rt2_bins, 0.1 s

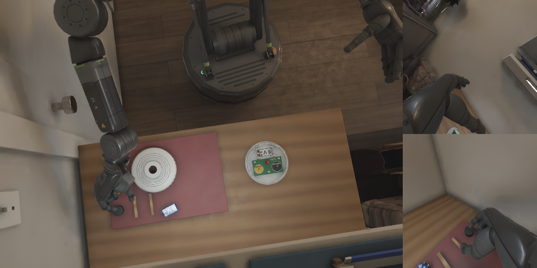R 583 -599 890, 58 14 -80, 22 -97 -1, 25, tips 16 19 124, 15 74 125, 6 43 74, -10 40 66, -21 39 59. L 455 71 1162, 65 -76 -5, -76 -65 4, 96, tips 15 12 123, 21 -106 124, 4 -106 125, -13 -107 122, -28 -104 102. Base. Camera 576 -360 1826, -12 4 -99, 30 95 0

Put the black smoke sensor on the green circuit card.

0 130 122 123 128 126 123 190 128 128 128 128 128 128 128 128 128 128 128 128 128 128 128 128 128 128 128 128 128 0 128 128 128 128 128 128 128 128 128 128 128 128 128 128 128 128 128 128
